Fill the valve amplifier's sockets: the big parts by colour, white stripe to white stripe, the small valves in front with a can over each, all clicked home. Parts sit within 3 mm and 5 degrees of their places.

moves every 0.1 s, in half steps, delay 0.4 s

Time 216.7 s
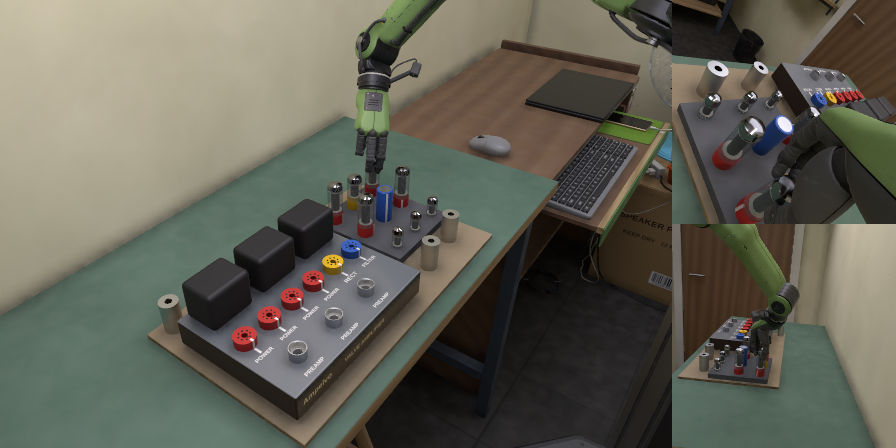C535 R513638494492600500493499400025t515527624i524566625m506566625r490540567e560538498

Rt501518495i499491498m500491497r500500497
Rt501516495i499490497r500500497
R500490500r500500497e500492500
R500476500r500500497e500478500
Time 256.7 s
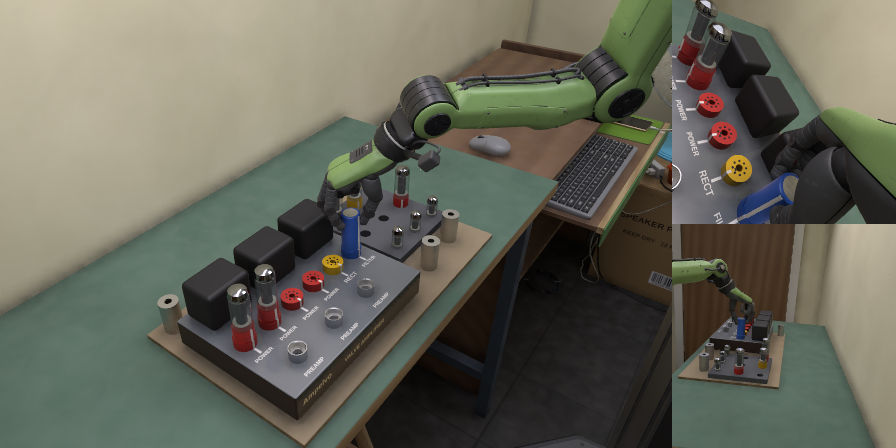C535 R501629431498600508400498503021t510528623i524562624m505566624r490543556e596580447

R501508504500502496500
R501502504499504496500
R501498504t505528490i497489496m500486495
Rt502510498i499496499m500495499
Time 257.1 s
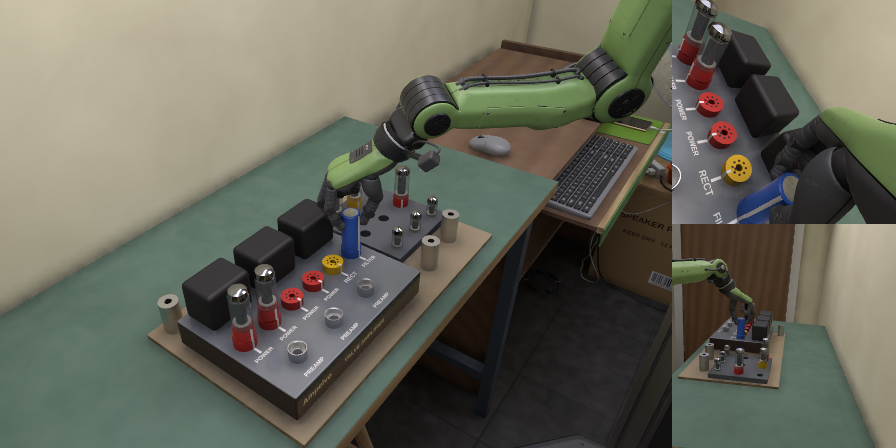C535 R501629431499600508400498503021t511528623i525562624m506566624r490543556e596581447

Rt500499500i500501500m500501500
Rt500498500i500502500m499502500
Rt500497500i500503500m500503500
Rt500497500i500503500m500504500
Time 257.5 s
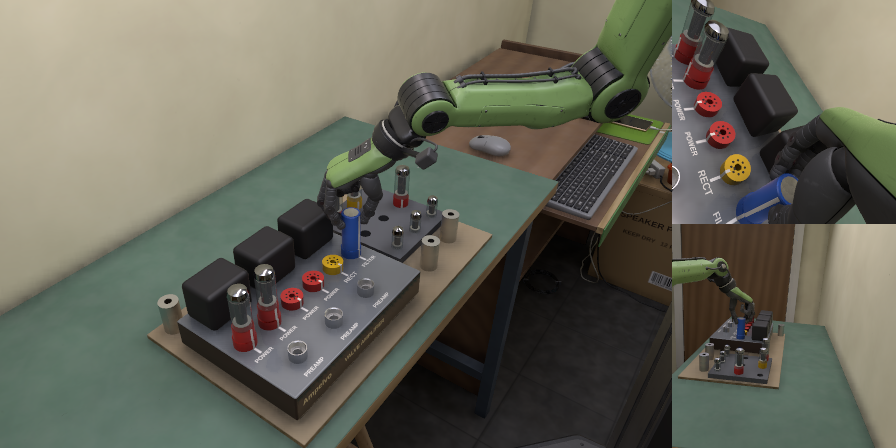C535 R501629431500600508400500505023t511527624i525563625m506566625r490543556e596581447

R501498502t501494500i499508500m500507500r500498504
R500480500500502500500t502495500i498509500m500504500r500499505
R499460503500504500500t503497500i499506500r500499505
R492446518500512504500r500499506
R485446540498520507500t502501500i500501500r500499505
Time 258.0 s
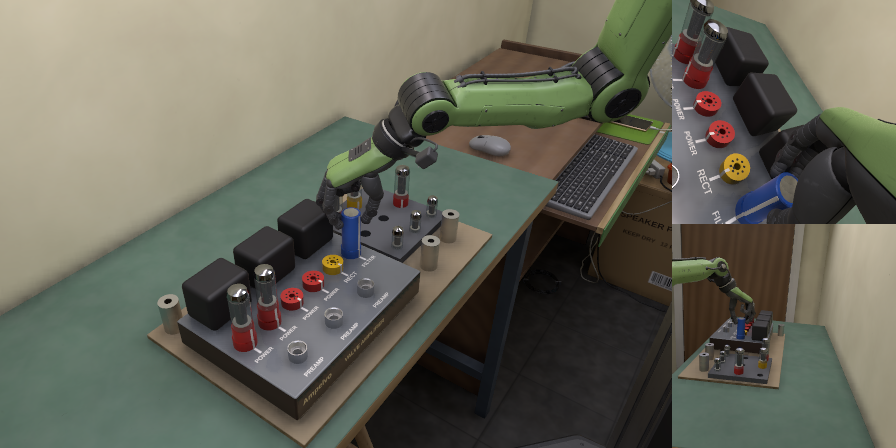C535 R501629432501600508400500505029t511524624i525566625m506569625r490543556e596580447

R488472566499526509500t501506500i499498500m500498500r500499503
R498504586498528507500t501501501i500499501m500500501r500500502
R506526596498528507500t501506500i500497500m500497500r500500499
R509532597498526507500t500497500i500500501m500501500r500500501
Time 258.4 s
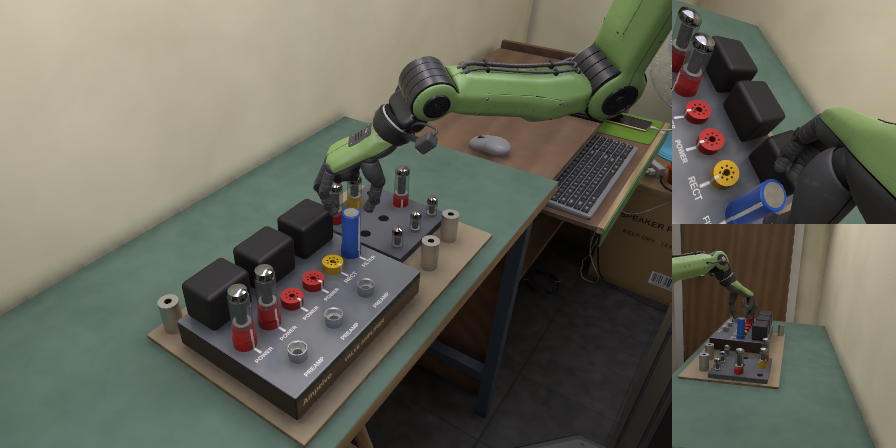C535 R500622433500600508400499509040t514520624i524574625m506574625r490541562e595580450

R510532595498524505500t500498500
R512530594500522504500i500501500r500500501
R512530594500520504500
R513528591498520507500
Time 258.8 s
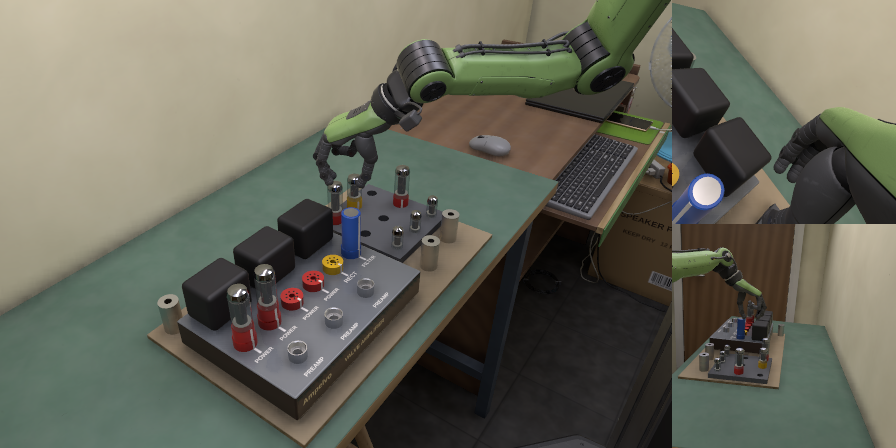C535 R499620450496600507404494529036t515523624i524573625m506573625r490540566e596574463

R511520575498516505500
R510514554499512503500
R504506528
R502500510
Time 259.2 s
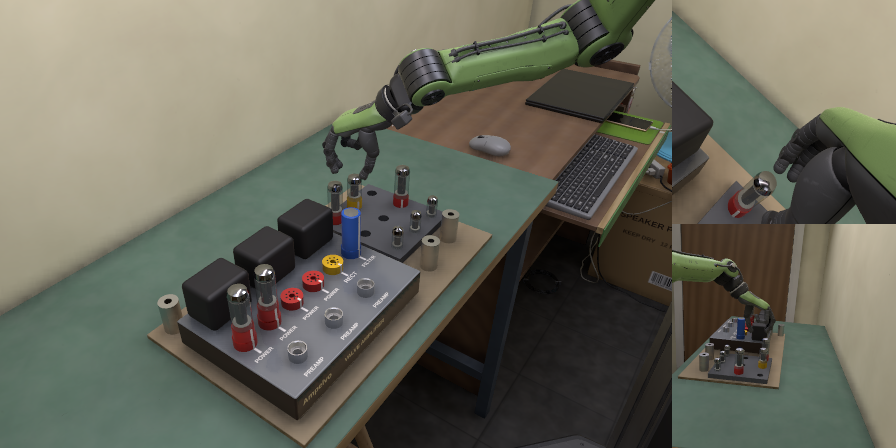C535 R501628470493600507411491544038t515521624i524573625m506574625r490540566e598568474

R501498502500500500500
R500500500
R500502500
R500518500500496500500
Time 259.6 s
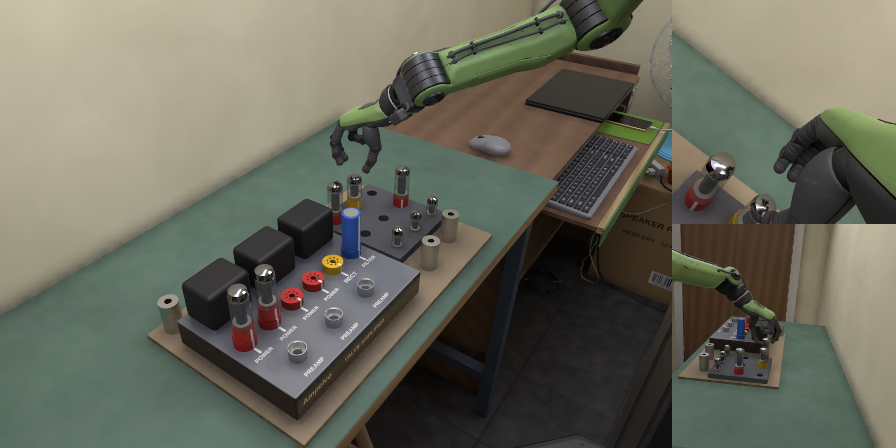C535 R503631482491599506416489553038t515521624i524573625m506574625r490540566e599564479

R500532500499492498500
R499538498499492498500t500505500i500498500m500498500r500500499
R500534500500494500500t500503500i500497500m500497500r500500499
R500528500498494501500t500505500i500495500m500495500r499500500
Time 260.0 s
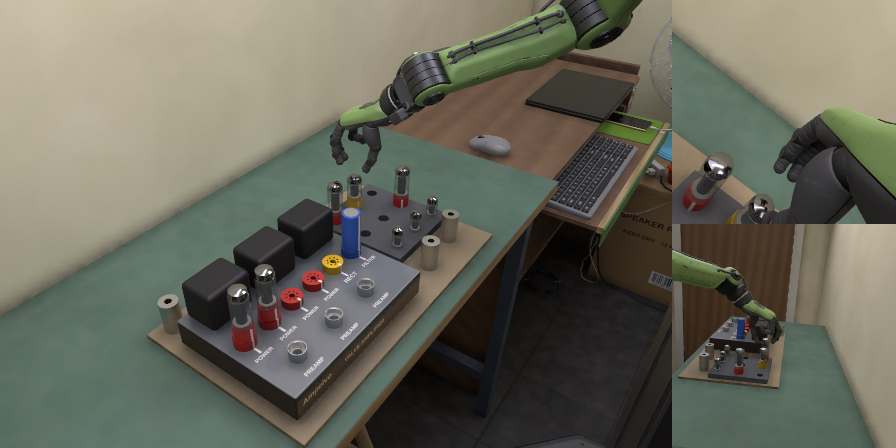C535 R503631482490599506416489553038t515521624i524573625m506574625r490540566e599564479

R500522500t500504500i500495500m500495500r500500501
R500512500500498500500i500495500m500495500
Rt500503500i500495500m500495500
Rt500499500i500495500m500495500
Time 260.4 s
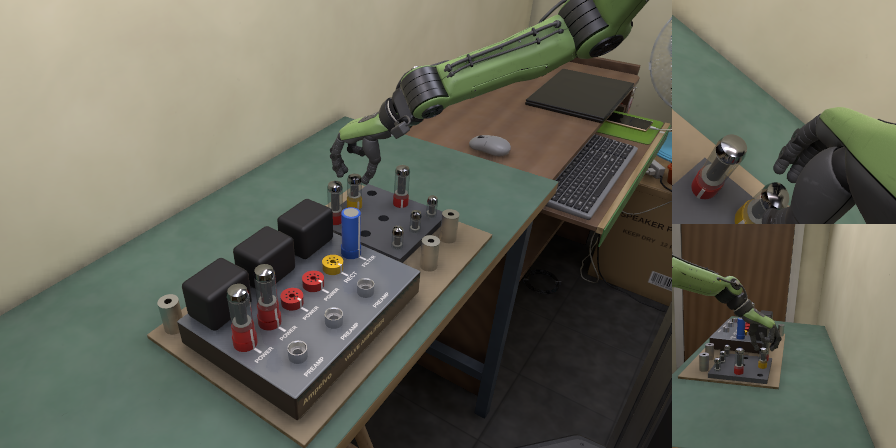C535 R503639482491599505413490548033t515524624i524572625m506572625r490540566e598566476

Ri500501500m500495500
Rt500503499i500498499m500499499
Rt501511498i499496499m500498499r500500498
Rt501517496i499492498m500496498r500500497
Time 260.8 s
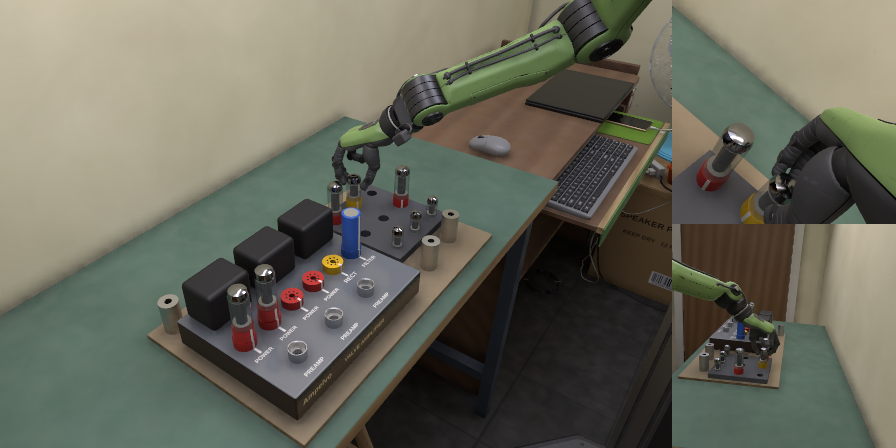C535 R503642482491599505412490547025t515527624i524567626m506566625r490540566e598567474

Rt501513497i499494498m500496498
R499496498i499493498m500495498r500500497
R499476498500504500500t501512497m500494498r500500497
R502454495502506499500i499492498
